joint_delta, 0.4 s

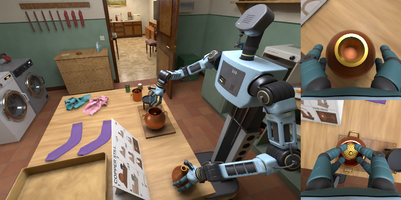R joints 37 38 -40 109 43 -89 120, 528 -172 256, 38 11 -92, 26 -97 -1, 14, tips 19 -15 131, 19 15 131, -19 22 131, -19 -23 131. L joints -14 32 -2 97 -122 55 -140, 430 277 53, 40 -41 -82, -71 -71 1, 112, tips 19 74 126, 19 -71 127, -19 -71 127, -19 71 127. Torso joints 811. Base. Camera 653 667 867, -10 -82 -57, -99 14 -2

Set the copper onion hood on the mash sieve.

R500500500500500500500501t500499500i500500500m500500500r500500500 L509494491485495492496500t500502499i500495498m500495498r500505498
